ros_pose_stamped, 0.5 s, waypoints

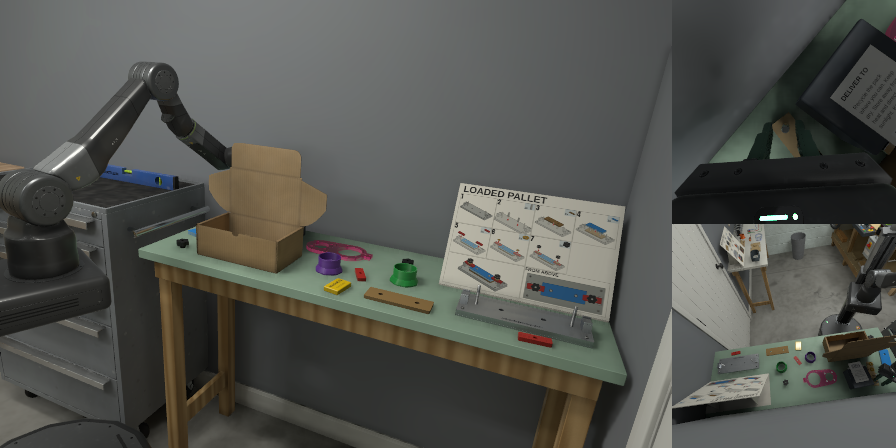R 750 78 912, 35 -14 -93, -36 -93 0, 32. Base. Camera -131 -1202 1382, 67 68 -30, 73 -68 7
pose: {position: {x: 0.7504, y: 0.0777, z: 0.9121}, orientation: {x: 0.966, y: -0.177, z: 0.186, w: 0.036}}
gripper: {position: 0.0318}
base: {forward: 0.0000, left: 0.0000, turn_left: 0.000}

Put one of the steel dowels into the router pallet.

pose: {position: {x: 0.7495, y: 0.0760, z: 0.8983}, orientation: {x: 0.966, y: -0.177, z: 0.187, w: 0.036}}
gripper: {position: 0.0078}
base: {forward: 0.0000, left: 0.0001, turn_left: 0.000}
